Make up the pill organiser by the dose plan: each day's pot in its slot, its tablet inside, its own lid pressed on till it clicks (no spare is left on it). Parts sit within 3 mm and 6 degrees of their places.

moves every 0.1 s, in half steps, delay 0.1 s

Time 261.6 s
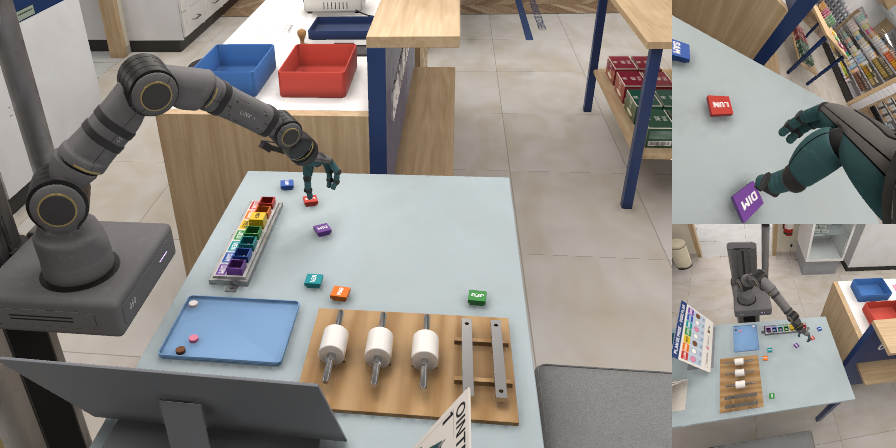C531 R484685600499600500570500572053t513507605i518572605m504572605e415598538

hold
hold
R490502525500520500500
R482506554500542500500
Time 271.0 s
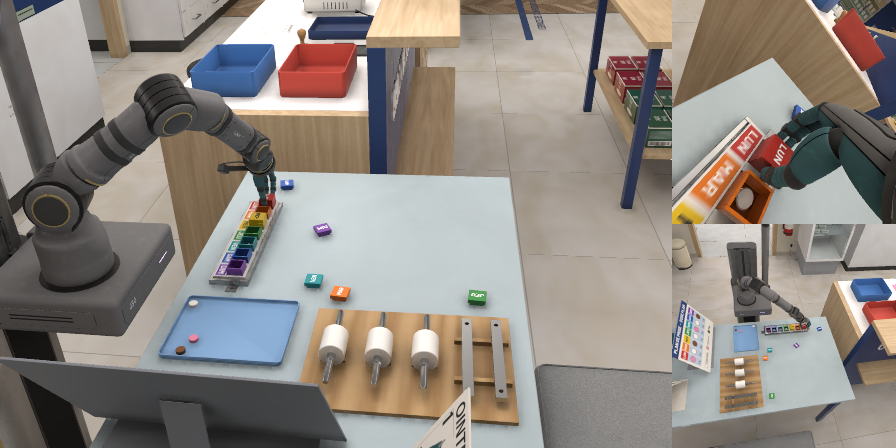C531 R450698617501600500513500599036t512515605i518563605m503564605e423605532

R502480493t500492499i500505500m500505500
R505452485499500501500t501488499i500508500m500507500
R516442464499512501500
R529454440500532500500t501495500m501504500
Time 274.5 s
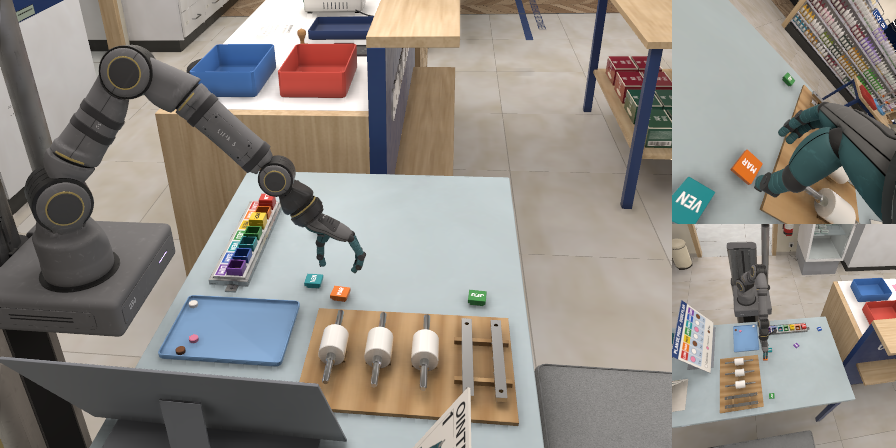C531 R494690528500600501596500474052t512506605i518571605m504571605e410594540

R501570499t501512499i499491500m500496500
R499562499t501500500i500499500m500499500
R499550499t500511499i500493500m500495500
R499530499t499497500i500503500m500501500
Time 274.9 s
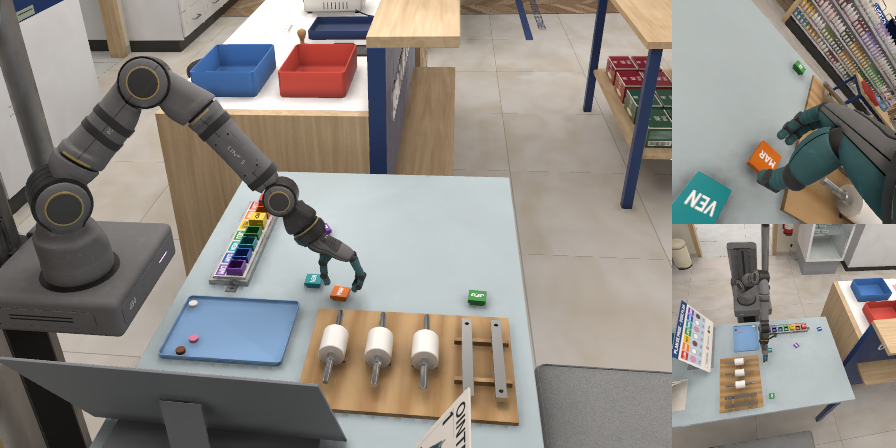C531 R495702528499600500596501473043t513512605i518566605m504569605e415599542

Ri500503500
Rt500495500
Rt500503500i500496500m500497500
Rt500510500i500489500m500490500
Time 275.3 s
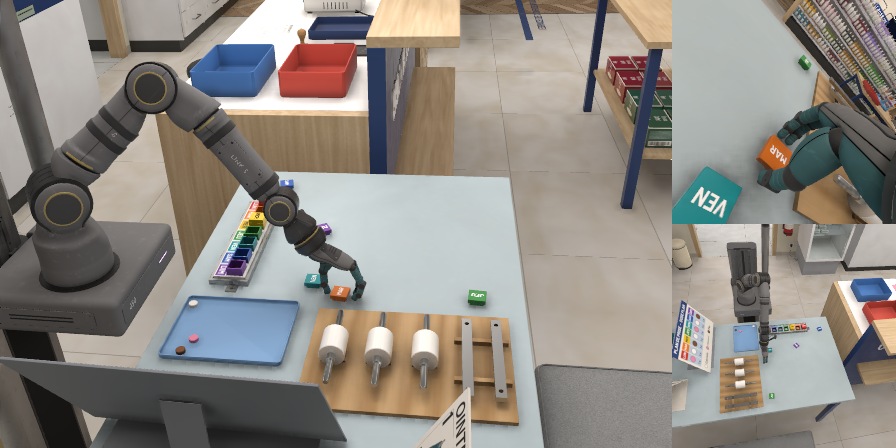C531 R494705528499600500596501473046t512510604i518569605m504569605e416600542

Rt500512500i500488500m500488500
Rt500504500i500498500m500494500
Rt501508498i500495498m500499499
Rt502520494i499488496m500497498
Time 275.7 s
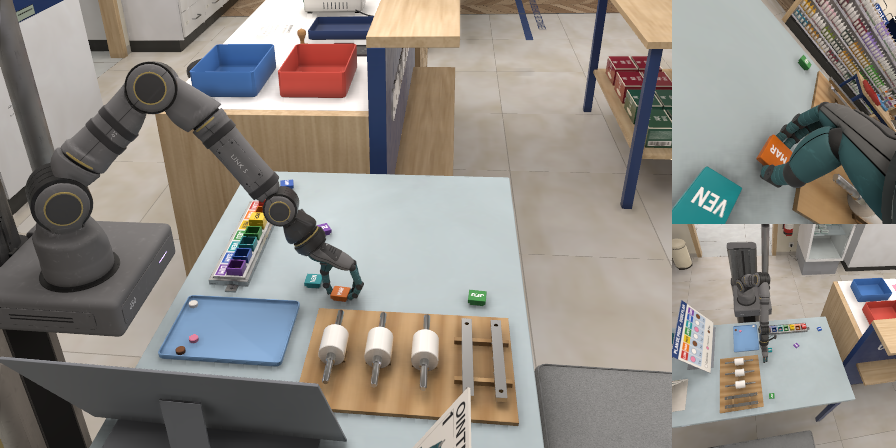C531 R495704528499600500596501473031t512517605i518560606m504561606e416600542

Rt503529490i499481494m500493497
Rm500492498
Rt503527490i500480494m500490497
hold
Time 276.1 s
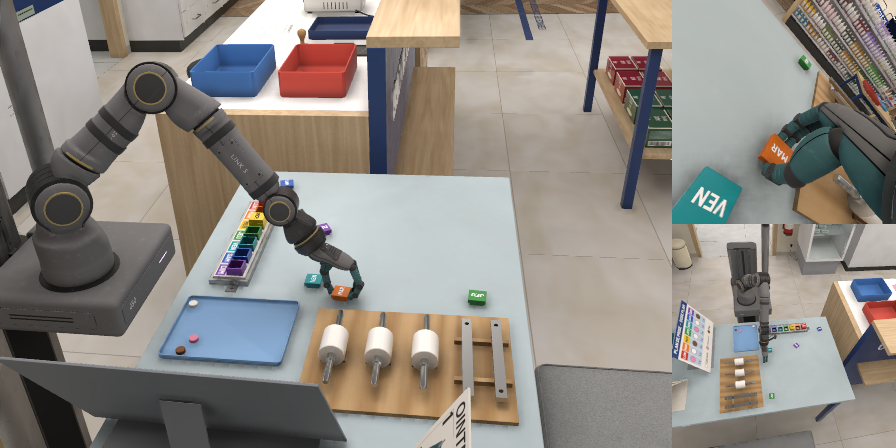C531 R495704528499600500596501473028t513520604i517560605m504561605e416600542

hold
R501464499
R499432501500498500500
R491416514500488500500
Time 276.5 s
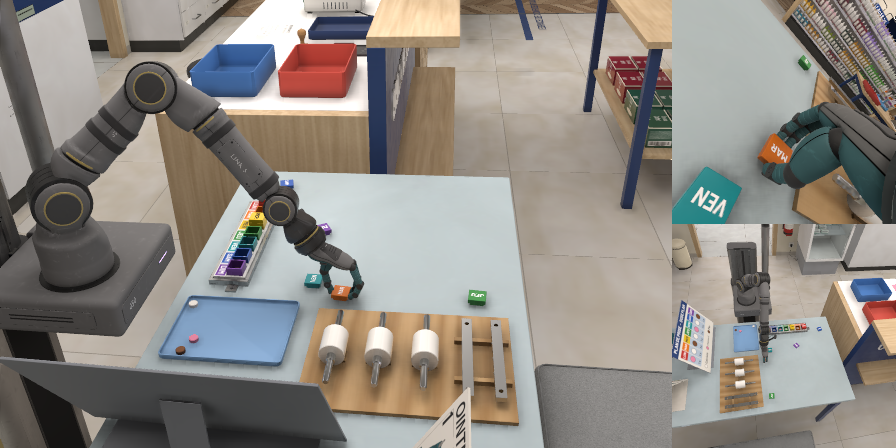C531 R495701528499600500596501473028t513520604i519560605m504561605e414598542

R480426529500474500500
R473452541500452500500
R468476548501436501500
R465492554501424501500
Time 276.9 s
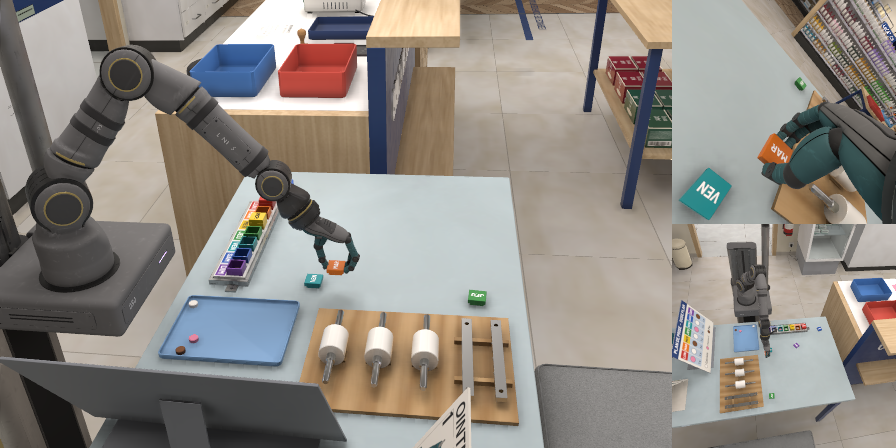C531 R491690533499600500600501491028t513520604i519560605m504561605e407590532

R463494561501418499500
R462494568501414499500
R460494569503414500500
R462494571503414500500
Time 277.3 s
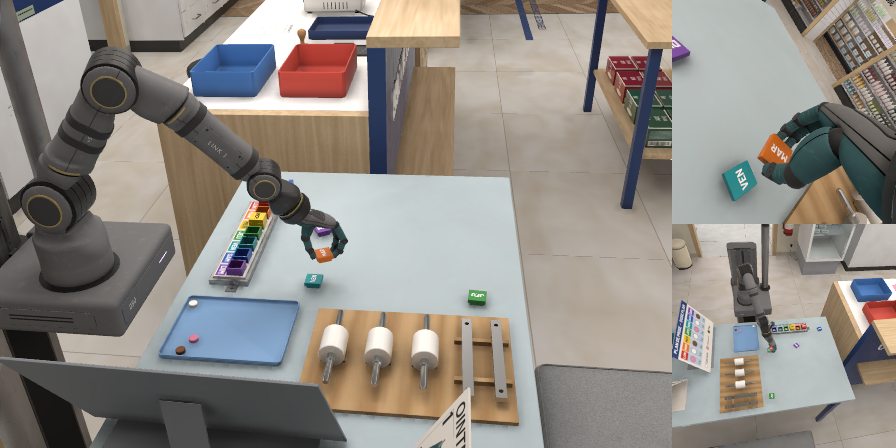C531 R484690544499600498592502540028t513520604i519560605m504561605e408590512

R462494568504414499500
R460494569504414499500
R460496569504416499500
R460496569504416502500
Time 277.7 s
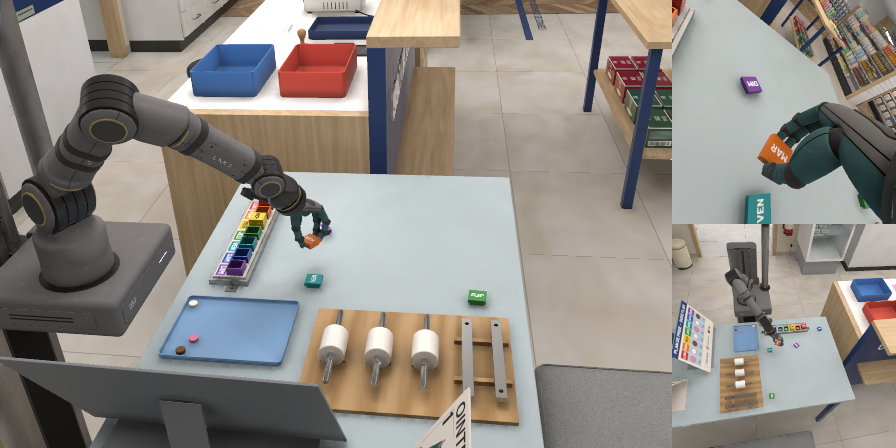C531 R477689557500600498559501580028t513520604i519560605m504561605e411598498

R459498568504416502500
R459498568501414501500
R457500569501416501500
R457500569501416501500
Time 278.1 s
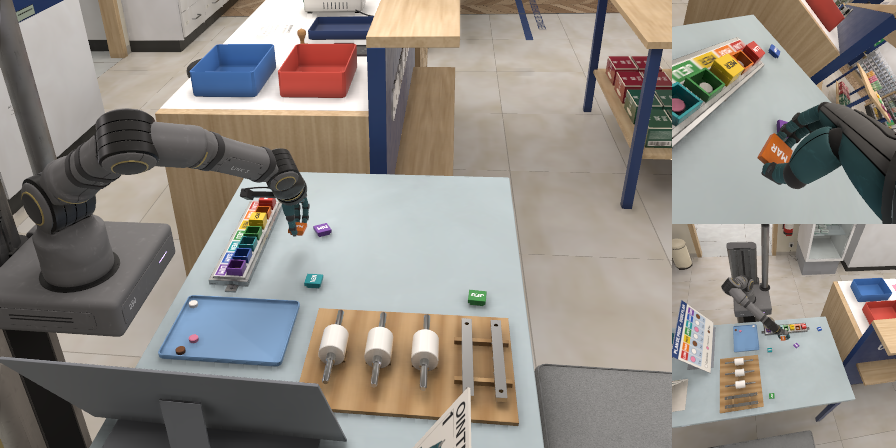C531 R470689569500600499511501599028t513520604i519560605m504561605e419609495

R457500569501416501500
R459500568501416501500
R459500568500416500500
R456500568500416500500
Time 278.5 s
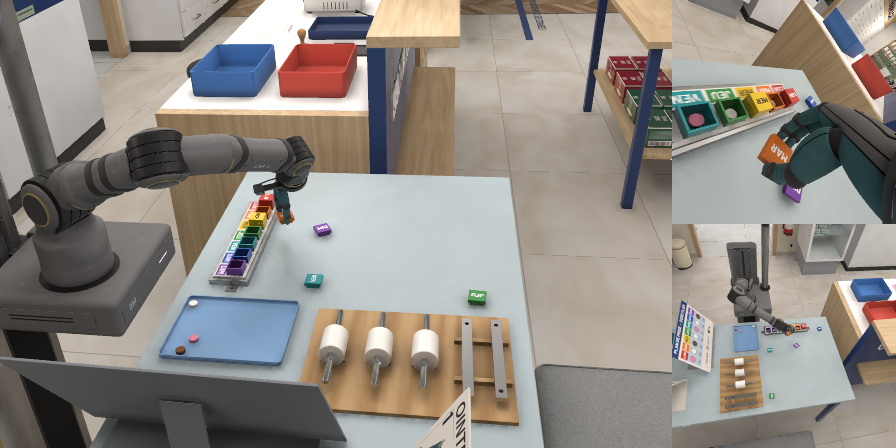C531 R463689581500600500460500592028t513520604i519560605m504561605e428619504

R456498568500418500500
R459498565500418500500
R463498561500418500500
R470500550500416500500
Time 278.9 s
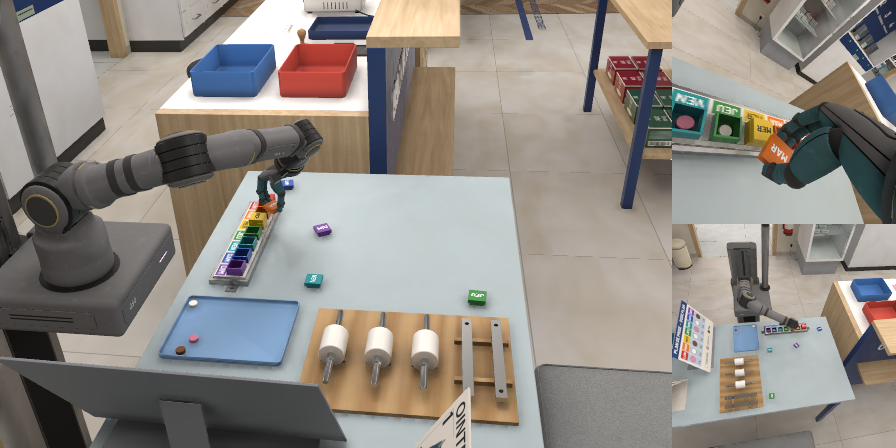C531 R455689593500600500420500560028t513520604i519560605m504561605e433625521

R474502537500418500500
R473514538500440500500
R471524543500464500500
R476522536
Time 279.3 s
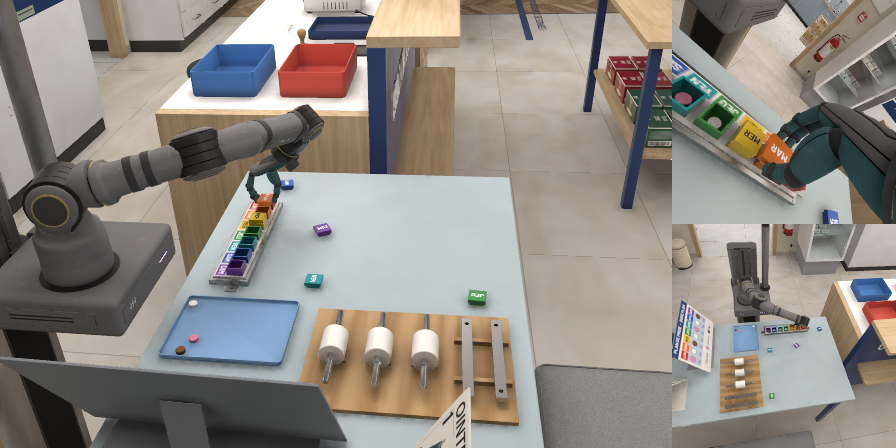C531 R451691602500600500402500520028t513520604i519560605m504561605e433631537

hold
hold
hold
hold
